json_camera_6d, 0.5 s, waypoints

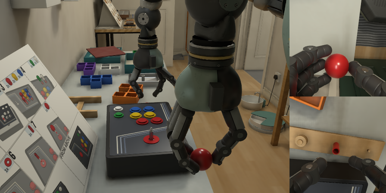R 11 -12 892, 1 92 38, 96 -12 25, 30, tips 0 -25 145, 23 102 129, 0 23 147, -23 102 129. L 89 91 433, 1 93 38, 100 -1 0, 29, tips 0 23 145, 23 -17 146, 0 -24 148, -23 -16 146. Base. Camera 404, -1 -92 -38
{"right": {"position": [0.011, -0.012, 0.892], "rotation": [-0.280, -0.362, 0.889, 0.960, -0.117, 0.255], "gripper": 0.030, "thumb": [0.000, -0.025, 0.145], "index": [0.023, 0.102, 0.129], "middle": [0.000, 0.023, 0.147], "ring": [-0.023, 0.102, 0.129]}, "left": {"position": [0.089, 0.091, 0.433], "rotation": [-0.001, -0.379, 0.925, 1.000, -0.006, -0.002], "gripper": 0.029, "thumb": [0.000, 0.023, 0.145], "index": [0.023, -0.017, 0.146], "middle": [0.000, -0.024, 0.148], "ring": [-0.023, -0.016, 0.146]}, "base": [0.000, 0.000, 0.000]}

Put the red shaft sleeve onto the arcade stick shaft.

{"right": {"position": [0.011, -0.006, 0.895], "rotation": [-0.281, -0.358, 0.890, 0.960, -0.115, 0.256], "gripper": 0.031, "thumb": [0.000, -0.023, 0.145], "index": [0.023, 0.102, 0.129], "middle": [0.000, 0.021, 0.147], "ring": [-0.023, 0.102, 0.129]}, "left": {"position": [0.090, 0.090, 0.433], "rotation": [-0.001, -0.380, 0.925, 1.000, -0.006, -0.002], "gripper": 0.015, "thumb": [0.000, 0.018, 0.143], "index": [0.023, -0.017, 0.146], "middle": [0.000, -0.016, 0.146], "ring": [-0.023, -0.015, 0.146]}, "base": [0.000, 0.000, 0.000]}
